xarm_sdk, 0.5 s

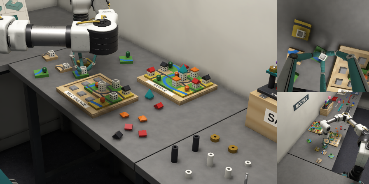R 478 -126 36, 0 0 -100, -30 -95 0, 24, tips 0 -17 199, 16 9 200, -16 9 200. Base. Camera -401 -1537 833, 56 67 -48, 77 -63 1
arm.set_servo_cartesian([478.1, -126.2, 36.4, 179.9, 0.1, -17.3])
arm.set_gripper_position(114)
arm.move_thumb(0.0, -17.3, 199.3)
arm.move_index(16.5, 9.2, 199.9)
arm.move_middle(-16.0, 9.0, 199.6)
base.move(0.0, 0.0, 0.0)

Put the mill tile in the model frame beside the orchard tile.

arm.set_servo_cartesian([475.3, -132.5, 50.2, 179.8, 0.1, -17.3])
arm.set_gripper_position(28)
arm.move_thumb(0.0, -12.0, 197.3)
arm.move_index(7.5, 4.2, 196.9)
arm.move_middle(-7.9, 4.9, 196.7)
base.move(0.0, 0.1, 0.0)
